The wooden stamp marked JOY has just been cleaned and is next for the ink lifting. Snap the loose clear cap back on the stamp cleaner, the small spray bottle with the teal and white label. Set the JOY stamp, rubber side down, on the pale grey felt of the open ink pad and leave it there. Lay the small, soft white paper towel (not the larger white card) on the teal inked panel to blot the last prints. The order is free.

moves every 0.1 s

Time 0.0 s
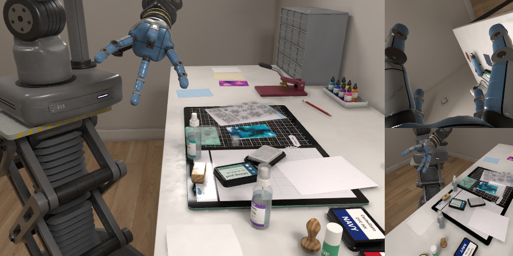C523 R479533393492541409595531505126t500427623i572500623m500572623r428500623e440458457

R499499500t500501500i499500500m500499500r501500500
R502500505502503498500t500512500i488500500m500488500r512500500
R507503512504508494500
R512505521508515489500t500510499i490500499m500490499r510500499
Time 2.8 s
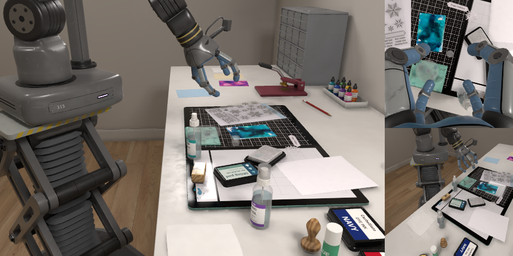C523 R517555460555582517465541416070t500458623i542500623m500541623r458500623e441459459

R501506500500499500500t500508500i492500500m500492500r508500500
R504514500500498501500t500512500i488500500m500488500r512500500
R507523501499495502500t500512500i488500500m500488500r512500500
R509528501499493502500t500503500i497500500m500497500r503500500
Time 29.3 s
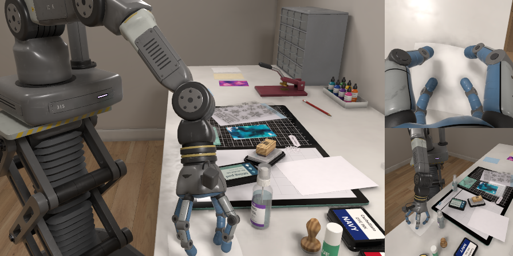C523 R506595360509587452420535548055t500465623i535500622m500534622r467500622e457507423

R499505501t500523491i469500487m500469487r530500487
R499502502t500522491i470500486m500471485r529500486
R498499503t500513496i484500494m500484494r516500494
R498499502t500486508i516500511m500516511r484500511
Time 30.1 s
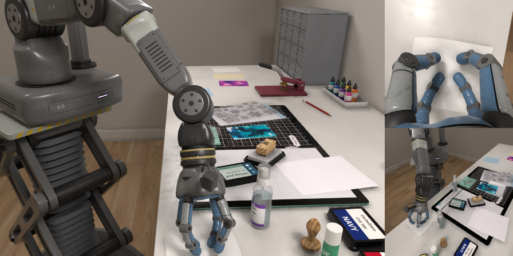C523 R506597361509587452420535548029t500476623i523500623m500518621r482500621e458507423

R498502503t500506498i490500497m500495499r505500499
Rt500505500i496500500m500501502r499500502
R498502502t500506498i493500497m500496499r503500499
R498502502t500512495i484500492m500486494r513500494
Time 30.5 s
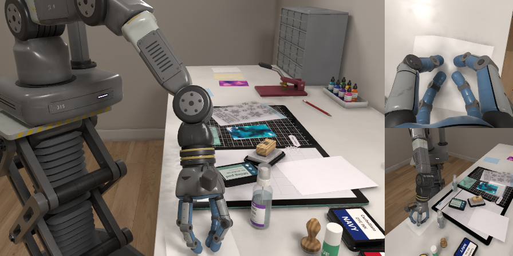C523 R506597362509587452420535548019t500482622i518500622m500515621r486500620e458507423

R499502502t500502499i497500499m500499500r500500501
R499500502t500507497i490500496m500491496r509500496
R498500502t500498504i505500505m500505505r496500505
R498500502m500505505
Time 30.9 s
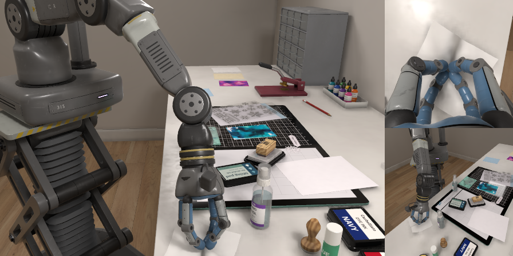C523 R505598363509587452420535548006t500489620i509500619m500509619r491500619e458506424

Rt500503498i494500497m500494497r507500497
R499501501t500499500i502500501m500503502r496500502
Rt500498501i503500502m500505503r494500503
Rm500506504r493500504
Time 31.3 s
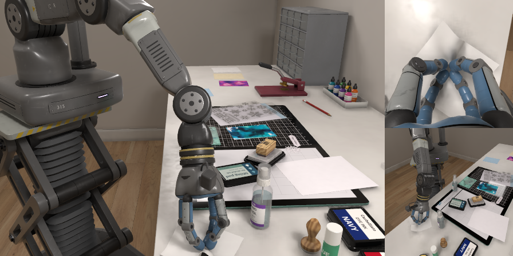C523 R505598363509587452420535548009t500487622i511500622m500510621r491500621e458506424

Rm500506504r493500504
Rm500507504r492500504
hold
Rm500508503r491500503
Rm500509503r491500504
Rt500503500i498500500m500504502r495500503
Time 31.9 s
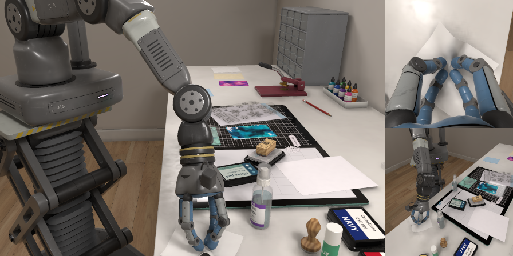C523 R505597363509587452420535548012t500486623i514500623m500511622r489500622e458506424

R498503501t500505498i492500497m500495498r504500499
Rt500503500i497500500m500499501r501500501
R498503501t500506497i491500495m500492496r507500496
R497502502t500501501i499500501m500499501r500500501
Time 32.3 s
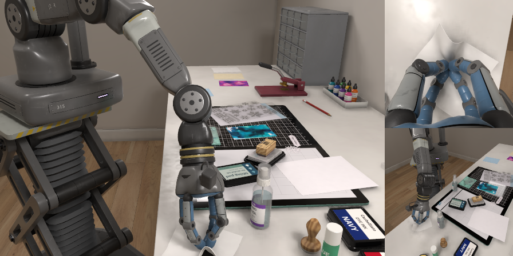C523 R506598364509587452420535548004t500491622i508500621m500509621r492500621e458506424

R497503502t500503501i498500501r502500501
R497501502m500503502r496500502
R497493502t500504500i496500500m500503501
R498482501t500506500i495500500
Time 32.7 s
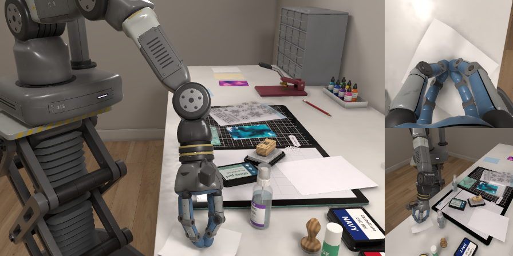C523 R505596364509587452420535548005t500493624i508500624m500511623r489500623e458504424

R499468500i494500500
R499461501t500507499i492500501
R499463500t500508498i491500500
R499471500t500507496i490500494m500494498r506500498
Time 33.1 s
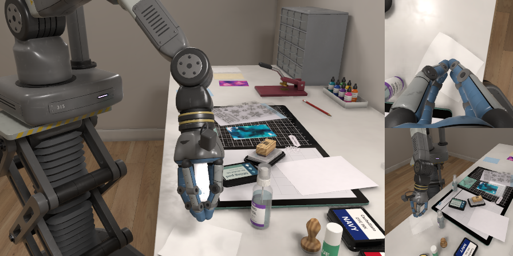C523 R505581364509587452420535548004t500494626i507500628m500511623r488500623e456494426

R499483500t500507495i490500492m500493497r507500497
hold
Rt500506496i492500494
Rm500497499
Rt500505496i492500495
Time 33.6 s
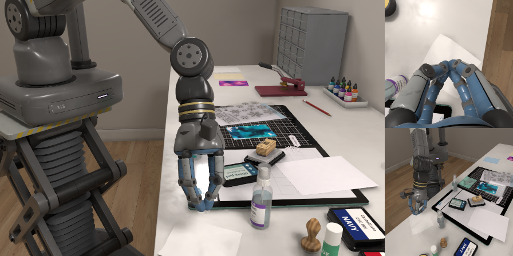C523 R505579364509587452420535548000t500494624i507500625m500508622r491500622e455491427

R499500499t500497499i500500498m500504501r497500501
R499502499t500483500i517500500m500517502r484500502
R498503499t500472500i529500499m500527501r474500501
R499503499t500473499i528500499m500524500r476500500
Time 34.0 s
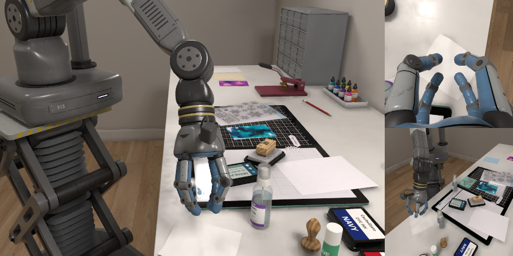C523 R505580364509587452420535548039t500473624i525500624m500525623r474500624e455492426

R499503498m500516500
R499504498500501500500
R498506498t500498500i503500500
R498506498
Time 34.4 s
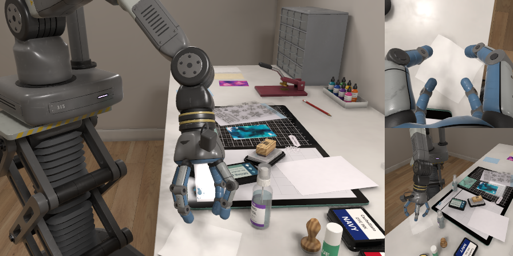C523 R505582363508587452420534549061t500462623i537500623m500536623r463500623e456494426

R498506497t500501500
R499506498i499500500
R499506498
R499506498
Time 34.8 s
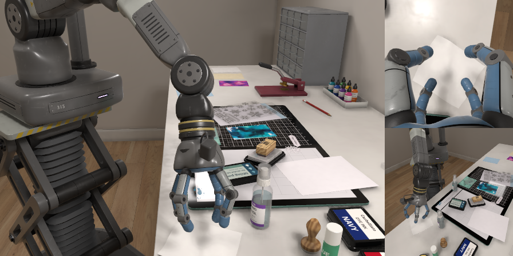C523 R505586362508587452420534549060t500463623i537500623m500537623r463500623e456497425

R498505498
R499504498500501500500
R499504498
R498503499
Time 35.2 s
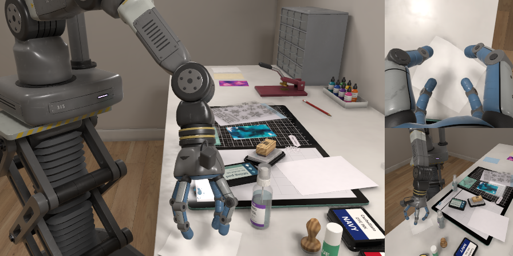C523 R505588361507587452420534550060t500463623i537500623m500537623r463500623e456500424

R498502499
R499502499
hold
hold
hold
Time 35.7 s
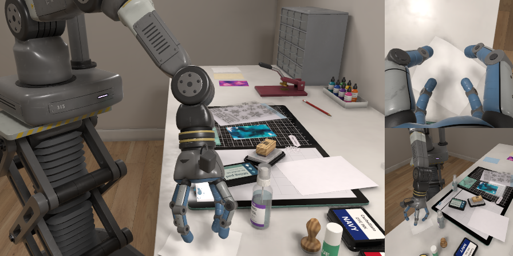C523 R505589361507587452420534550060t500463623i537500623m500537623r463500623e457501424

R499505500
R500511500
R501513500
R500510500
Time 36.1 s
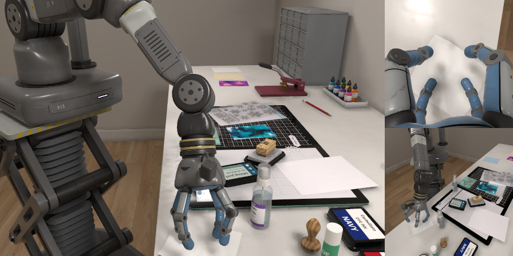C523 R505593361507587452420534550060t500463623i537500623m500537623r463500623e457504423

R499508500
R499507500
R499505501
R499504500501500500500
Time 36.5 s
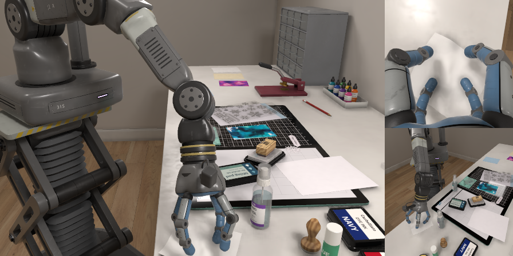C523 R505595361508587452420535550059t500463623i537500623m500535623r465500622e458506423

R499504500r498500501
Rm500503501r497500502
Ri499500499m500501500r498500501
R498505501t500507499i489500498m500491499r508500499
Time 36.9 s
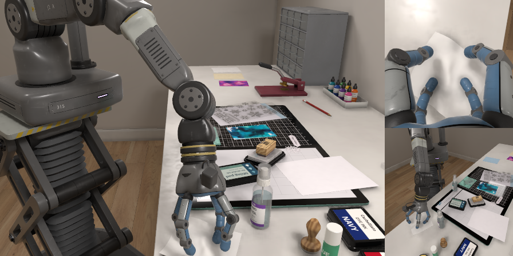C523 R506595361508588453420534550058t500463623i536500623m500534622r466500622e457507423

R498506501t500514496i479500493m500481494r518500495
R498505501t500523492i469500487m500470488r529500488
R499502501t500523491i470500485m500471486r528500486
R498500502t500512496i485500494m500485494r515500494
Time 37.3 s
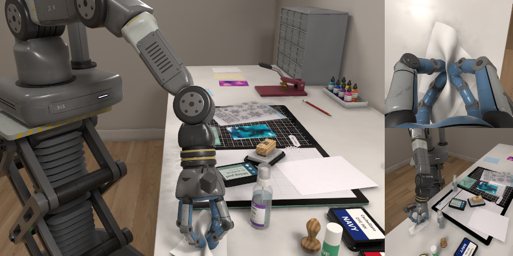C523 R505597361508588453420534550007t500488615i506500612m500509614r491500614e458507423

R498500503t500487507i516500510m500515509r486500509
Rt500483509i524500512m500521510r479500510
R499500502t500488507i520500510m500519509r481500509
Rt500499502i507500503m500512505r488500505
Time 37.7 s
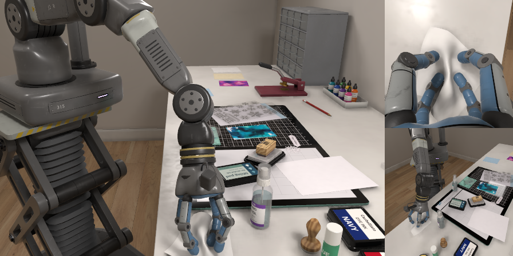C523 R505597362508587452420535550034t500473624i527500624m500520622r480500621e458507423

R498504503t500505499i496500499m500505503r495500503
Rt500509497i487500495m500495499r505500499
R498505503t500506499i493500499m500499502r500500502
R498504503t500508497i489500496m500493497r507500498
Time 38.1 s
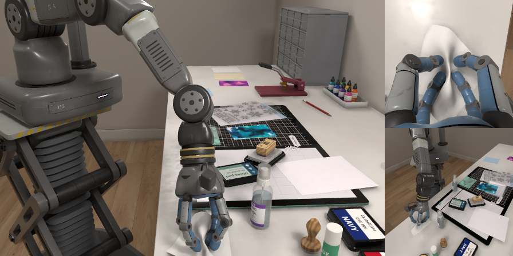C523 R505597363508588452420534550020t500481622i518500622m500515621r485500620e458506424

Rt500502501i499500502m500501503r499500503
R498503502t500503499i495500498m500497499r502500500
R497502502t500510495i485500492m500487494r512500494
R497502502t500501500i499500500m500502502r498500502
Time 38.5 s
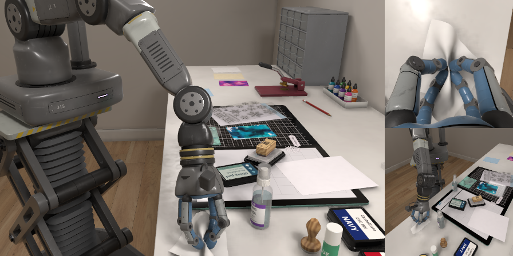C523 R505598364508588453420534550007t500489619i508500618m500509619r491500619e458506424

R498500502t500507497i490500495m500491496r509500496
Rt500515491i479500486m500478485r521500485
Rt500521486i472500477m500471476r529500476
Ri473500478m500472477r528500477
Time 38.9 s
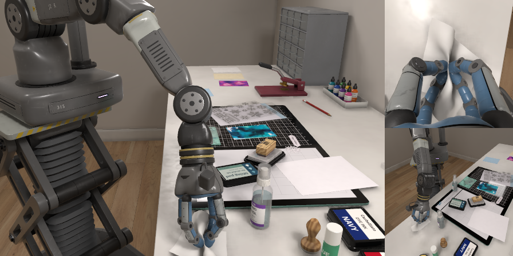C523 R505598364508588452420534550005t500490620i507500618m500508619r492500619e458506424

Rt500518487i475500480m500473479r527500479
Rt500517488i476500481m500475480r525500480
Rt500517489i477500483m500476482r524500482
Rt500516490i478500484m500476483r524500483
Rt500515490m500477483r523500483
Ri479500485m500478484r522500484
Rt500514491i480500486m500479485r521500485
Rt500513492i481500487m500480486r520500486
Rm500480487r520500487
Ri482500487m500481487r519500487
Rt500512493i483500488m500481488r519500488
